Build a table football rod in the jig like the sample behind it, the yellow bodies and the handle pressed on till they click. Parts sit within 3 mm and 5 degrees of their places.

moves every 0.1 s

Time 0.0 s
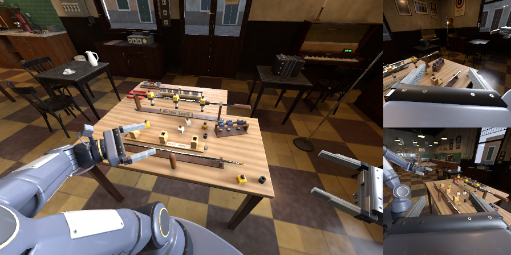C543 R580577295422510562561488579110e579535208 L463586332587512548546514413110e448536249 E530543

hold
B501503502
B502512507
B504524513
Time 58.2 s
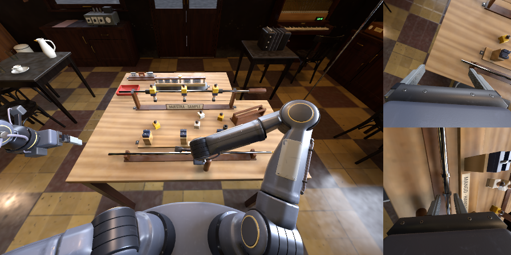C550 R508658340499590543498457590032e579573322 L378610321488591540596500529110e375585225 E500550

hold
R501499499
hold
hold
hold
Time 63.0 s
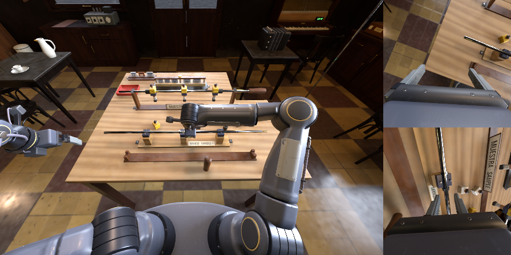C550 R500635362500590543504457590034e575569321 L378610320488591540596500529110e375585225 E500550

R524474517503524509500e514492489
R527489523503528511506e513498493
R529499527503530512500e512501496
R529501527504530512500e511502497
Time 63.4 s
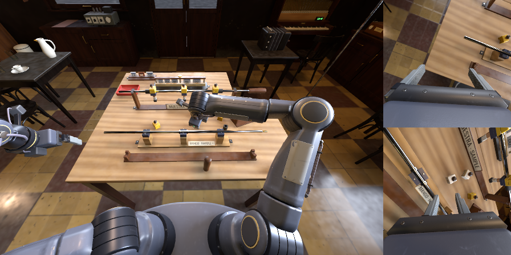C550 R510629371503589545545458579040e581567318 L378610321488591540596500529110e375585225 E500550

R529502526504530511500e509503498
R529502526504530512504
R528502526503530512500
R529502526503529512500
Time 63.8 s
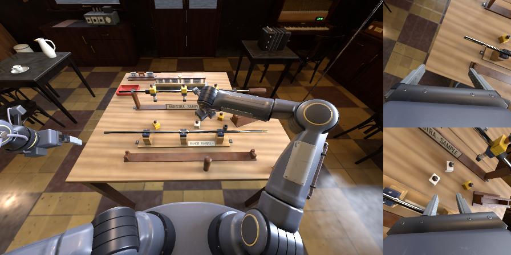C550 R522630383509588547580466549044e584568317 L378610320488591540596500529110e375585224 E500550

R528502526504529511500
R529502526504530511504
R529502526504530512500e503510505
R529503526504530512500
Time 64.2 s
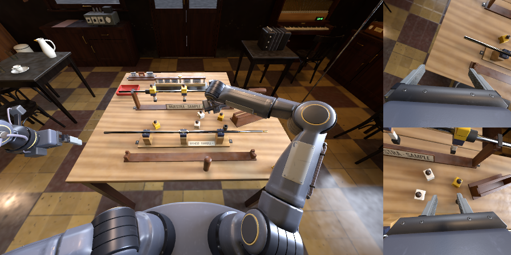C550 R533631394514587546597480509048e586571318 L378610320488591540596500529110e375585224 E500550

R528507525503530512500
R527513524503529511500
R523526521503524509500
R520537518503519507500
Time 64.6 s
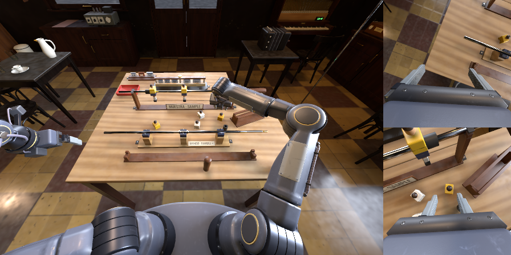C550 R544637405519588543595496468048e586577321 L378610320488591540596500529110e375585224 E500550

R513536512502511504500
R506526507501504502500
R502514502
hold
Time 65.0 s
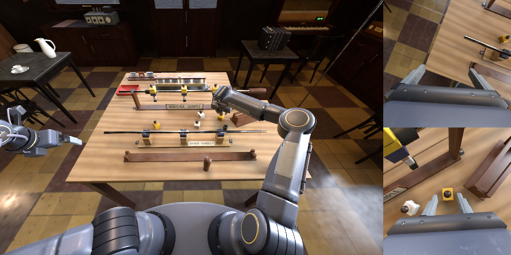C550 R548649409519588542591500459048e586583324 L378610320488591540596500529110e375585224 E500550

R501499499
hold
hold
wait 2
R502512503
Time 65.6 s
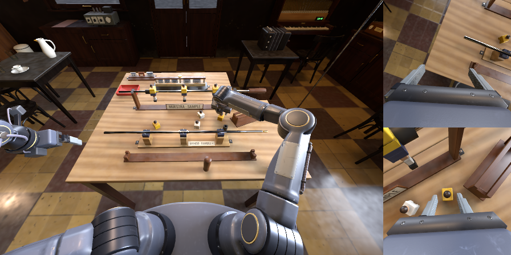C550 R548649409519588543591500459048e586583324 L378610320488591540596500529110e375585224 E500550

R504525506500500500497
R505530506e499521508
R504525504
R502514502
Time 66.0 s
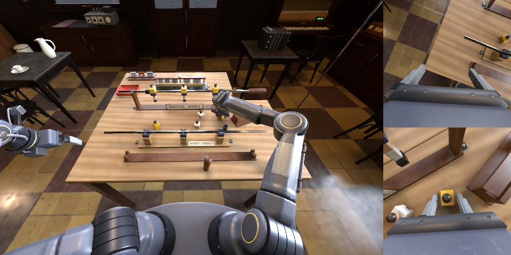C550 R549660411519588542591500459048e585590326 L378610320488591540596500529110e375585224 E500550

hold
hold
R500499499500500500478
hold
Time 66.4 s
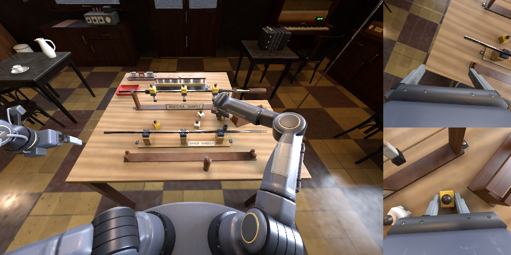C550 R549661411519588543591500459034e585591327 L378610320488591540596500529110e375585224 E500550

hold
hold
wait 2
R500487499
R497473497
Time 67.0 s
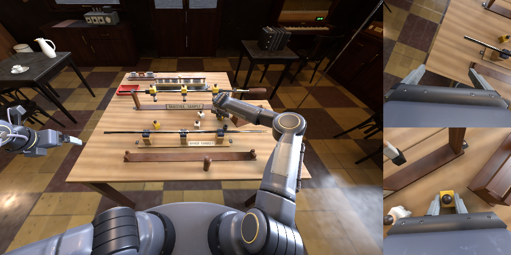C550 R549660411520588542591500459033e585590327 L378610320488591540596500529110e375585224 E500550

R486462492500499500500
R473461487500497500500
R461470483500495500500
R454481479500494500500
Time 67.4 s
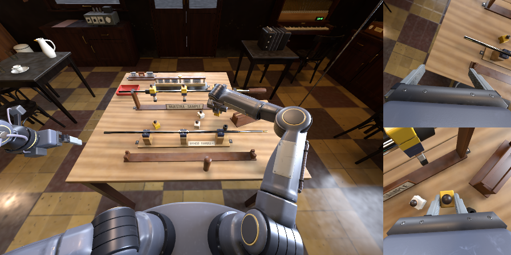C550 R539646407518588543593500463033e582582325 L378610320488591540596500529110e375585224 E500550

R451488477500494500500
R450489477500495500500e479495505
R449489477500495500500
R451490478500494500500
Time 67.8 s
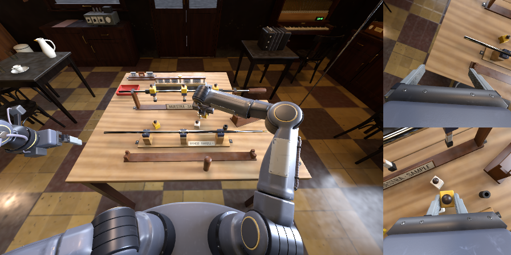C550 R517641398515588545595499470033e573579327 L378609320488591540596500529110e375585224 E500550

R451490477500494501500
R450489477500494501500
R450489477500494500500
R450489477500494500500
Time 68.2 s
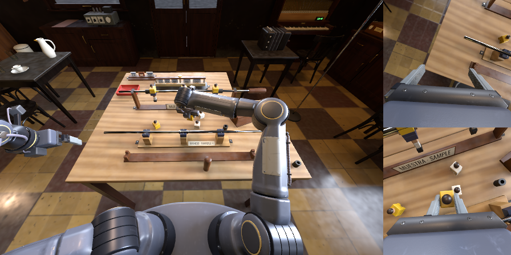C550 R496637389510588546598500479033e561576328 L378609320488591540596500529110e375585224 E500550

R450489477500494500500e466500503
R450489477500494501500
R451489477500494501500
R451489477500494500500
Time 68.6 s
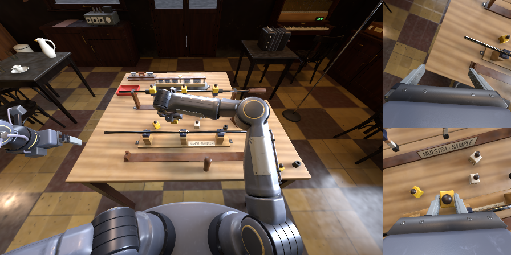C550 R475633379506588546599500487033e546576329 L378610320488591540596500529110e375585224 E500550

R450489476500494500500
R451489477501494500500
R451489477501494500500
R452491478500494500500
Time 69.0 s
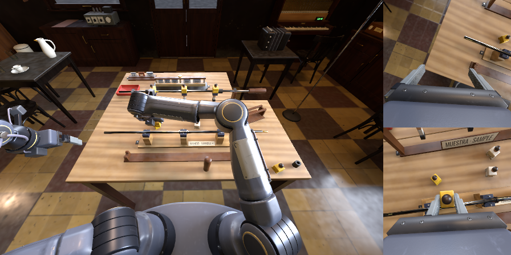C550 R453628370502588547600499496033e529575326 L378610320488591540596500529110e375585224 E500550

R460502481500495501500
R468512484500496501500
R483516491
R494513496
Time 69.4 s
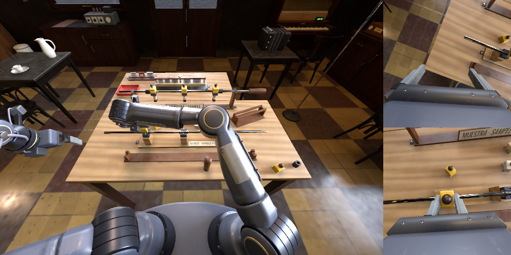C550 R440632363500588547600500501033e518578323 L378610321488591540596500529110e376585225 E500550

R501507499e499507503
hold
hold
hold
hold
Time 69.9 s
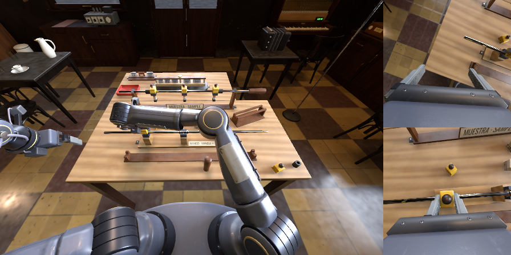C550 R440634363499588547600500501033e518580323 L378610320488591540596500529110e376585224 E500550

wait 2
R502501501
R502503501501500500500
R502506501
R501506499
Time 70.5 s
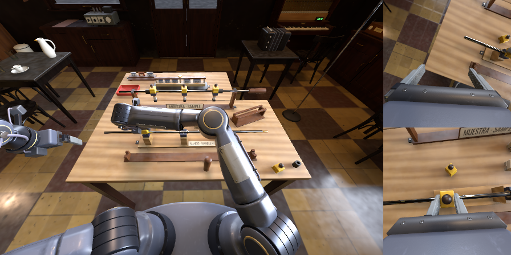C550 R440636364499588547600500501033e518581324 L378610320488591540596500529110e376585224 E500550

R501505499
R500502499
hold
hold
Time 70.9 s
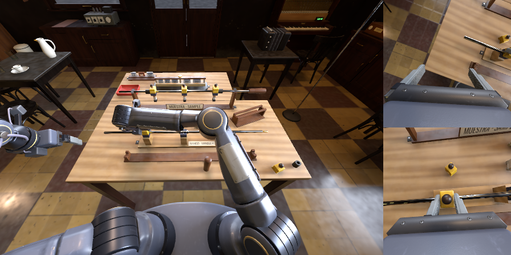C550 R440637364500588547600500501033e518581324 L378610320488591540596500529110e376585225 E500550

R501505499
R501512499
R501516499
R501521499
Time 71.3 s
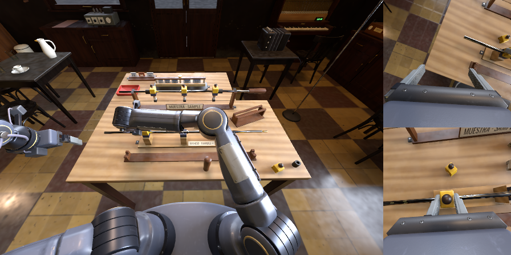C550 R439638365499587549600500501033e517582325 L378610321488591541596500529110e375585225 E500550

R501521499
R501520499
R501513499
R501506499
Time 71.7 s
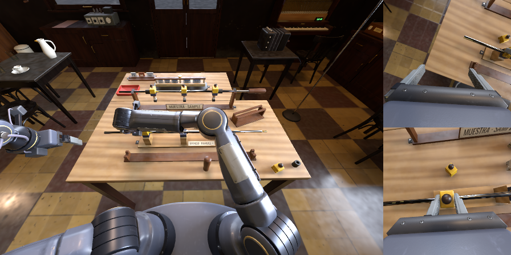C550 R439638365499587550600500501033e517582325 L378610321488591541596500529110e375585225 E500550

R501501499
R501496499
R501495498
hold
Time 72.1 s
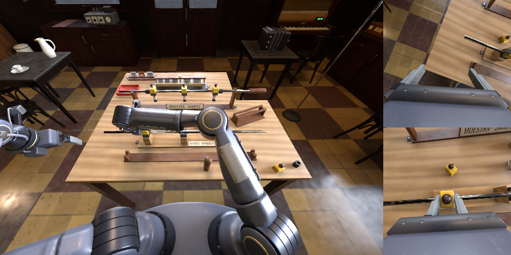C550 R440638364499588547600500501033e518581324 L378610321488591540596500529110e376585224 E500550

hold
R501497498
hold
hold
R501500498
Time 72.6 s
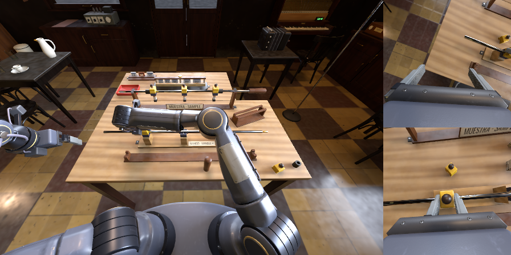C550 R440637364499588548600500501033e518581324 L378610320488591540596500529110e376585224 E500550

R501501498499500500515
hold
hold
R501499498
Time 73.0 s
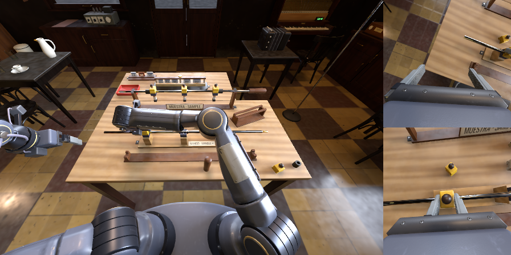C550 R440638364499588547600500501033e518581324 L378610320488591540596500529110e376585224 E500550

hold
hold
hold
hold
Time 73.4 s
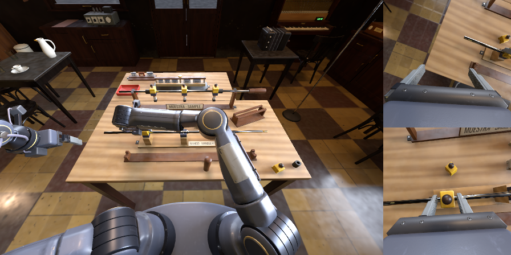C550 R440638364499588547600500501048e518581324 L378610320488591540596500529110e376585224 E500550

R502485496
R503468493
R508454491501502500500
R515450492500503500500
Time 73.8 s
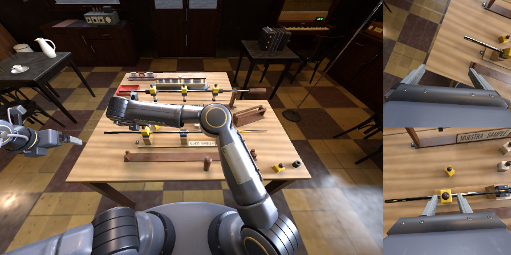C550 R442624362500588547600500500048e519576322 L378610320488591540596500529110e376585225 E500550

R525450492500505500500
R534456491499507500500
R545470489499510501500e535481500
R553486488499511501500
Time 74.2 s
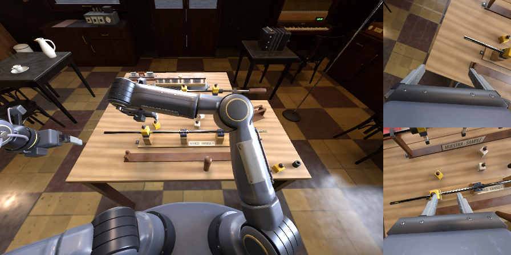C550 R457609358504589546599501489048e529565320 L378610321488591540596500529110e376585225 E500550

R558496487499512500500
R560498485499513500500
R559500485499513500500
R559500485499512501500e547489492
